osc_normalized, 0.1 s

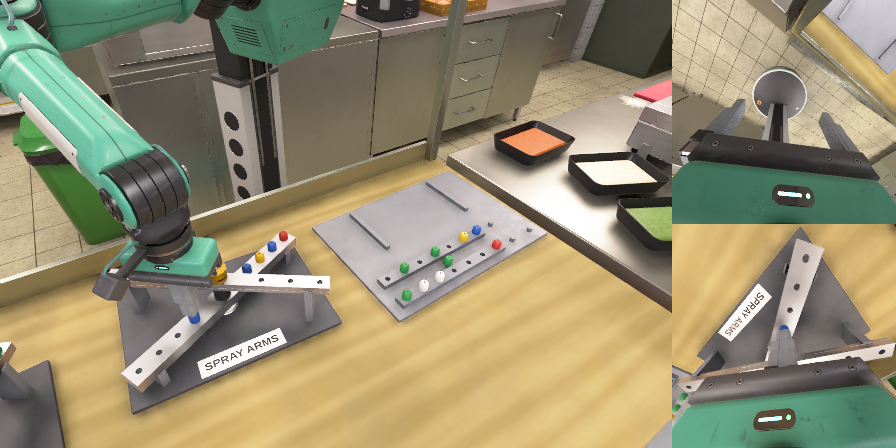R 447 -713 81, 1 0 -100, -89 -46 -1, 0. L 370 26 353, 1 0 -100, 0 -100 0, 110. Base. Camera 823 -899 549, -42 64 -65, 83 56 1

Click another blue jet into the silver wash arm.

[0.002, -0.002, -0.015, 0.000, 0.000, 0.000, 1.00, 0.000, 0.000, 0.000, 0.000, 0.000, 0.000, -1.00, 0.000, 0.000, 0.000]
